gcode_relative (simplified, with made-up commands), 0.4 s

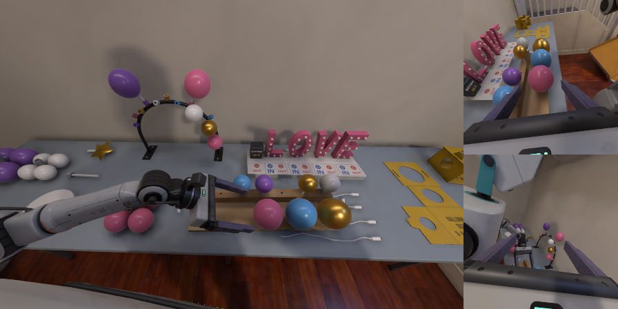R 241 -210 510, 40 92 -7, 90 -37 25, 128. L 367 5 157, 21 -79 -57, -97 -26 0, 108. Base. Head 9 45. Camera 150 13 598, 70 11 -71, 16 -99 0

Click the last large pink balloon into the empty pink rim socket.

T2 G91 G1 X11.4 Y-42.9 Z-31.6
